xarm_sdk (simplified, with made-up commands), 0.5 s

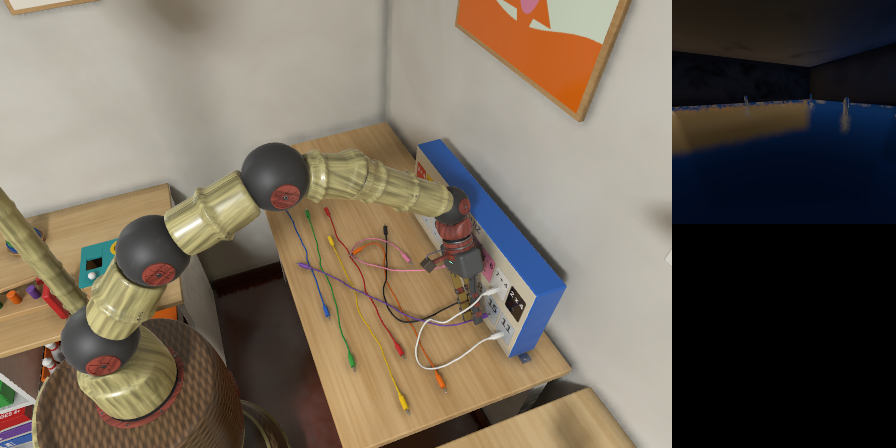R 754 -209 62, 0 -49 -87, -12 -87 48, 11. Camera 242 -584 989, 29 62 -72, 88 -48 -6
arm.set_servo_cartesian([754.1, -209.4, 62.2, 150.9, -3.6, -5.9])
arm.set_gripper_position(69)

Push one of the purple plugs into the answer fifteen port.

arm.set_servo_cartesian([757.9, -209.2, 63.8, 150.8, -5.6, -4.9])
arm.set_gripper_position(0)
